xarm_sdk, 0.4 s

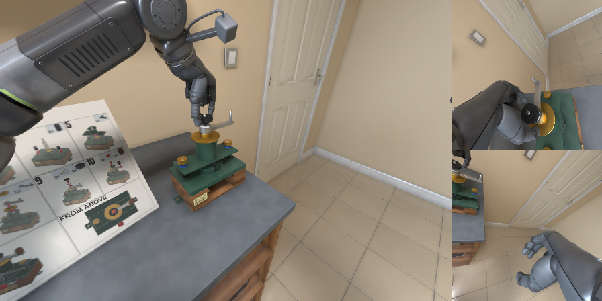R 403 -322 303, 0 0 -100, 100 1 0, 36, tips 15 21 124, 23 72 125, 6 72 126, -10 40 66, -21 39 60. L 614 51 226, 1 2 -100, -94 35 0, 34, tips 15 -13 124, 15 -81 126, 6 -44 73, -10 -40 63, -21 -39 58. Base. Head 0 17. Camera 217 -2 366, 85 0 -52, 0 -100 0
right.set_servo_cartesian([403.0, -322.5, 303.1, -179.9, 0.1, 90.3])
right.set_gripper_position(316)
right.move_thumb(14.9, 21.5, 124.2)
right.move_index(23.4, 72.0, 125.0)
right.move_middle(6.1, 72.3, 125.8)
right.move_ring(-10.0, 40.5, 65.9)
right.move_little(-21.4, 39.0, 59.8)
left.set_servo_cartesian([614.2, 51.2, 225.7, -179.9, 1.4, -110.5])
left.set_gripper_position(303)
left.move_thumb(15.2, -12.9, 124.4)
left.move_index(15.1, -80.6, 125.9)
left.move_middle(6.3, -43.8, 73.3)
left.move_ring(-9.9, -39.9, 62.9)
left.move_little(-21.3, -38.7, 58.0)
base.move(0.0, 0.0, 0.0)
head.move(-0.1, 17.0)

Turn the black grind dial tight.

right.set_servo_cartesian([403.4, -321.9, 303.1, -179.9, 0.0, 90.3])
right.set_gripper_position(313)
right.move_thumb(14.7, 21.8, 124.4)
right.move_ring(-10.1, 40.5, 65.2)
right.move_little(-20.6, 38.8, 59.9)
left.set_servo_cartesian([579.9, 39.9, 225.7, -180.1, 0.4, -110.5])
left.move_thumb(15.4, -13.0, 124.4)
left.move_index(15.1, -81.1, 125.9)
left.move_middle(6.3, -43.8, 73.7)
left.move_ring(-9.9, -40.0, 65.9)
left.move_little(-21.3, -38.7, 59.5)
base.move(0.0, -0.1, 0.0)
head.move(0.0, 17.2)
